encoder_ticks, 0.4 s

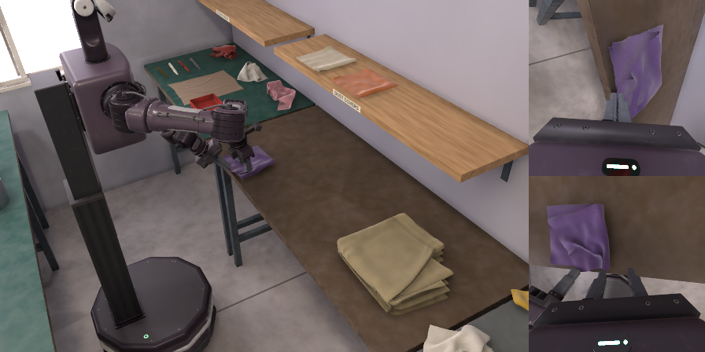R joints 88 45 -111 111 -55 -16 144, 458 -127 93, 21 17 -96, 15 -98 -14, 38. L joints 26 34 -84 108 19 -58 -38, 430 4 19, 64 -21 -74, 70 -23 67, 1. Torso joints 766. Base. Camera -120 -1565 1176, 33 73 -59, 89 -46 -7
3045,2557,787,3309,1425,1863,3683,38,2346,2440,1093,3272,2265,1383,1621,1,766,0,0,2048

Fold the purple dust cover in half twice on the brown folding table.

3045,2557,787,3310,1425,1863,3684,38,2358,2457,1068,3286,2302,1406,1604,0,766,0,0,2048
